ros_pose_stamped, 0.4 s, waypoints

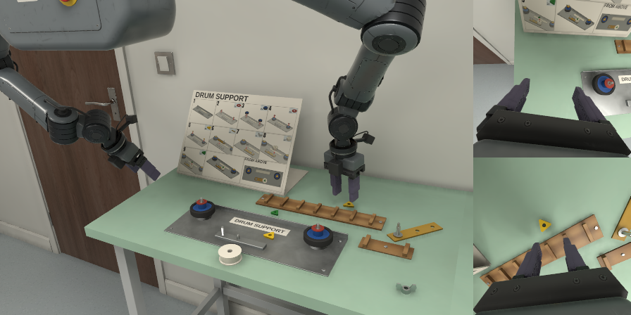R 408 -389 58, 10 -4 -99, -39 -92 -1, 44. L 251 157 119, 54 -16 -83, -28 -96 0, 85. Base. Camera -599 -604 608, 81 43 -39, 44 -89 -8
right_pose: {position: {x: 0.4076, y: -0.3894, z: 0.0582}, orientation: {x: 0.978, y: -0.201, z: 0.055, w: 0.008}}
right_gripper: {position: 0.0441}
left_pose: {position: {x: 0.2507, y: 0.1567, z: 0.1193}, orientation: {x: 0.946, y: -0.135, z: 0.290, w: 0.042}}
left_gripper: {position: 0.0850}
base: {forward: 0.0000, left: 0.0000, turn_left: 0.000}

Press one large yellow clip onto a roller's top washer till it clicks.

right_pose: {position: {x: 0.4458, y: -0.3945, z: 0.0484}, orientation: {x: 0.978, y: -0.210, z: 0.002, w: 0.000}}
left_pose: {position: {x: 0.2503, y: 0.1569, z: 0.1192}, orientation: {x: 0.947, y: -0.136, z: 0.289, w: 0.043}}
base: {forward: 0.0000, left: 0.0001, turn_left: 0.000}
